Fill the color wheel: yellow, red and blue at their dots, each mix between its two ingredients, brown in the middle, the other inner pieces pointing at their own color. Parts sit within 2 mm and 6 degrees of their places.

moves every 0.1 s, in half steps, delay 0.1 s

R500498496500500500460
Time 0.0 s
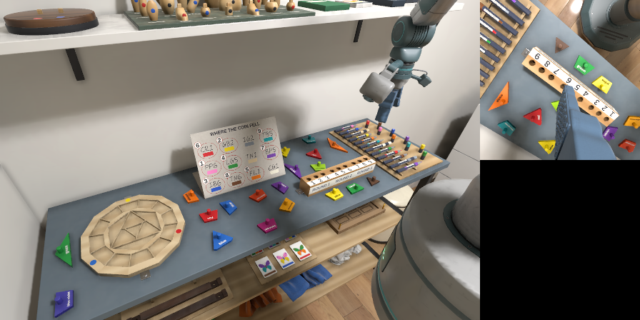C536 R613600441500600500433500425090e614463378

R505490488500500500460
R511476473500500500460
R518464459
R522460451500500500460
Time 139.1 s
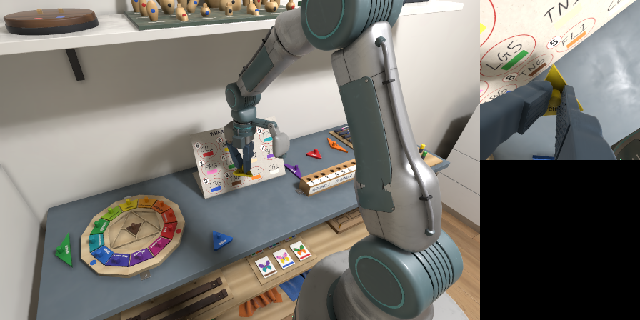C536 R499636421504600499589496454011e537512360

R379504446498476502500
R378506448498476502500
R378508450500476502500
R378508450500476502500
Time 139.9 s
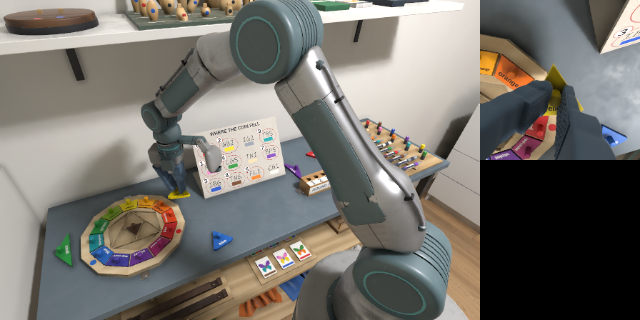C536 R449640401504600499599496488011e511524354

R382518456500476502500
R390522457500476502500
R404528463500478502500
R421532472500482502500
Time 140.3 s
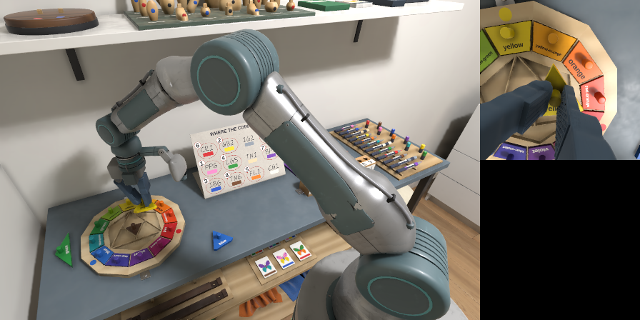C536 R428644393504600500600496503011e500532352

R449534481500488502500
R478534491
R496524498
hold
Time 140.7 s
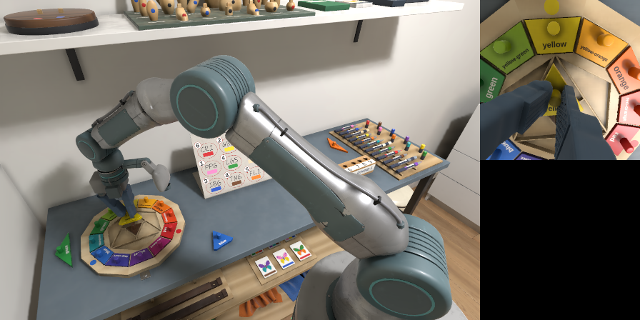C536 R419652389505600501599495511011e491541351

R502500500500500502500
hold
hold
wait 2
R506498502
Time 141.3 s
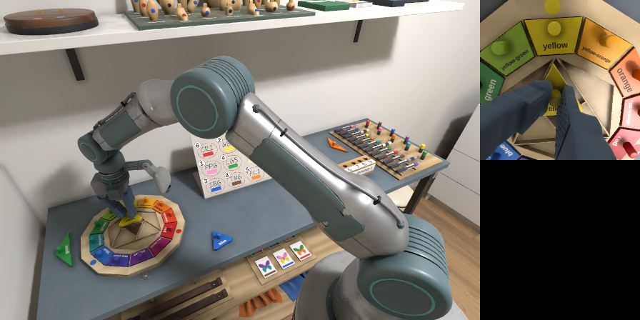C536 R419653389504600501599496511011e491542351

hold
hold
R502496500
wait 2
R504502502500498500500
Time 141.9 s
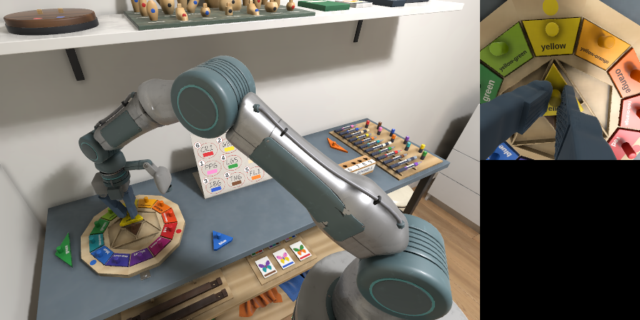C536 R419653390504600501599496511011e491542352

R504506504500496500500
R504510504
R504510500
R502510498
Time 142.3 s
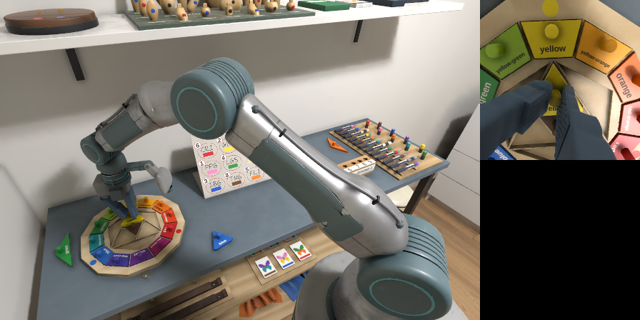C536 R420655390504600501599496512011e491543352

R502508498
R502504500
hold
hold
R504500500500500500511
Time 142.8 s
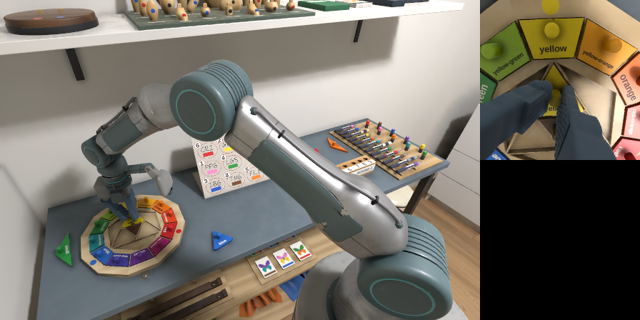C536 R419656390504600501599496512011e490543352

hold
hold
hold
R502488500
R504466500
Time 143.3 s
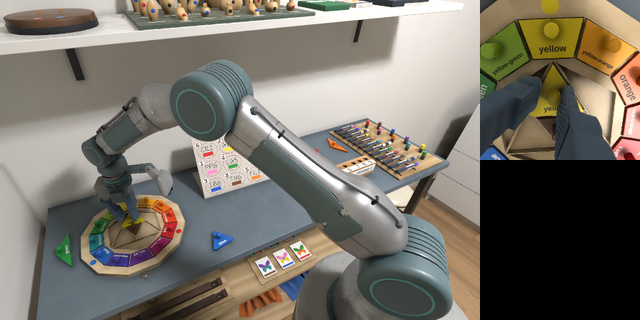C536 R420656390504600501599496512022e490543352

R520446507500504502500
R551442519500512502500
R583448530500518500500
R606458539500524500500
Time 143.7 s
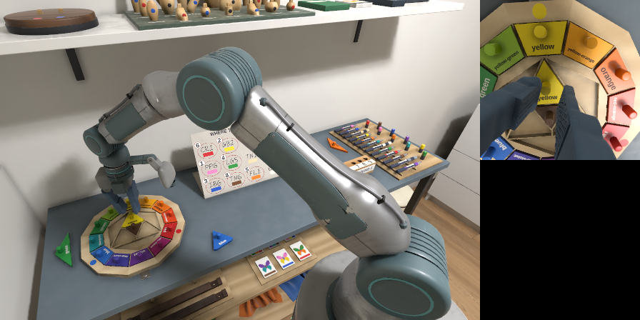C536 R424648392503600501600497508022e495537352

R620468544500526500500
R626476548498528500500
R626480548498526498500
R628484548500526498500
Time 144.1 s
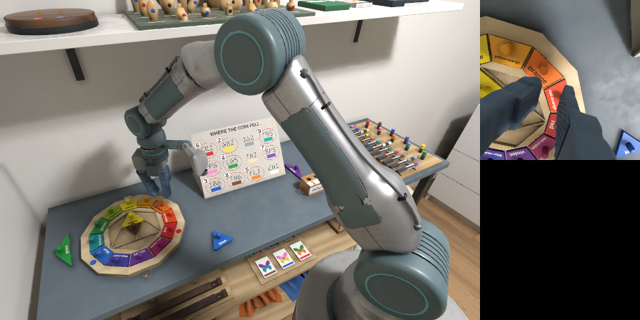C536 R451641403502600499599498487022e514522356

R626488546500528498500
R626490546500528498500
R626490548500526498500
R626490548500526498500
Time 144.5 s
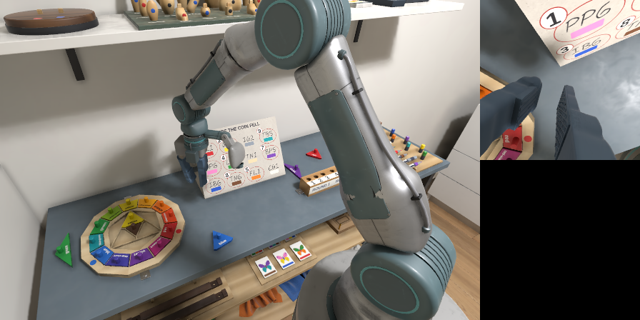C536 R477638413502600499595498468022e528515358

R626490550500528498500
R626492550500528496500
R624492550500526496500
R624494550502526498500
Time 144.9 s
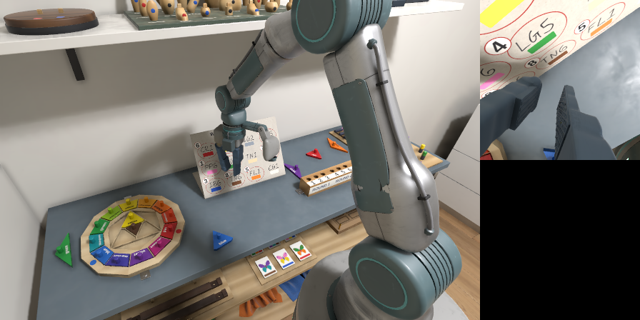C536 R504637424502600498586497450022e541512362

R624494552502528498500
R624492552500528498500
R621494556500528498500
R621496558500528498500
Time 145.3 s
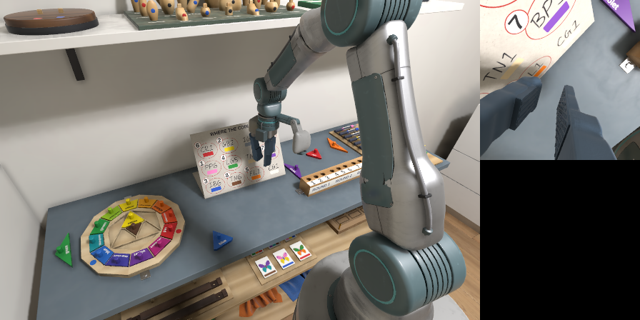C536 R530636435501600497574497433022e552512367

R617500564502528498500
R611506572502528496500
R604514579500528496500
R598522589500528498500
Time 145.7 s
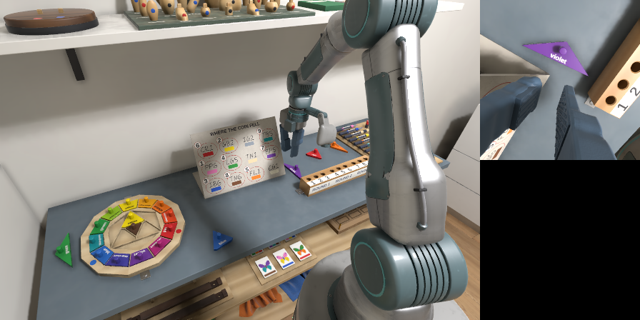C536 R551636448501600497561497421022e560516373

R592528593500528498500
R582530588502526498500
R570532580502524498500
R557530567502520498500
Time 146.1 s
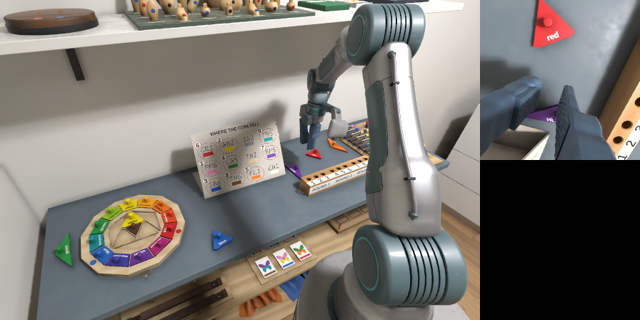C536 R572643469501600496542496409022e570531391

R543528552502516498500
R530522536502510498500
R519514521502506498500
hold
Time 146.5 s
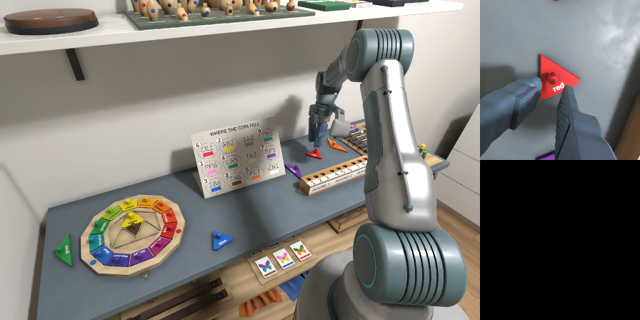C536 R580649479501600496532496405022e573540398

R500500500
R498498498502500500500
R500498498
hold
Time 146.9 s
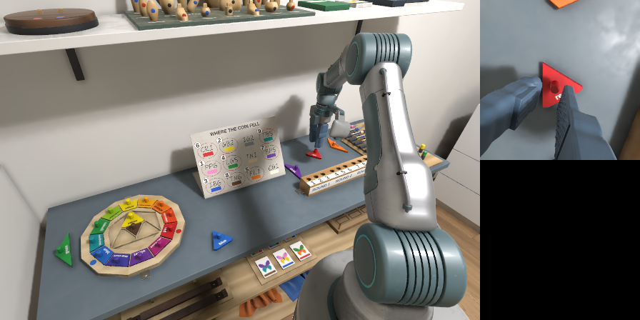C536 R581649479501600496531496405022e573540398

hold
hold
R498496496
R496496494
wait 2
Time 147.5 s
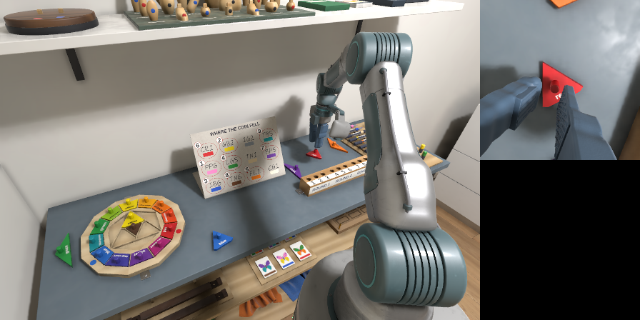C536 R580649479501600497531497405022e573540397

hold
R502518496
R502538494
R502544494
